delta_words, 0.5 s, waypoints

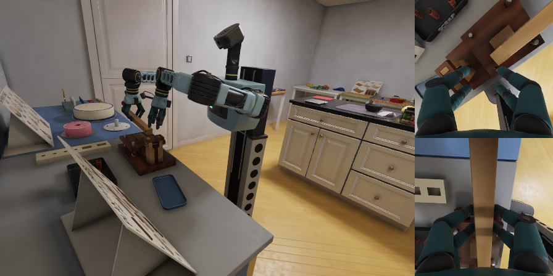R -381 334 1039, -7 99 9, 74 -1 67, 23, tips 19 -20 130, 19 20 131, -19 20 130, -19 -20 131. L -222 308 878, -20 98 -7, 1 7 100, 45, tips 19 31 131, 19 -31 131, -19 -31 131, -19 31 131. Base. Camera 494, 3 38 92, 100 -7 0

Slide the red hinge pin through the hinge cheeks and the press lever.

R right 48 down 11 near 56 cw 10 tipleft 1 close 15t500519492i500467483m500467481r500531485 L right 61 down 21 near 30 tipaway 1 ccw 34 tipleft 8 close 1i500500500m500500500r500500500 B500500500
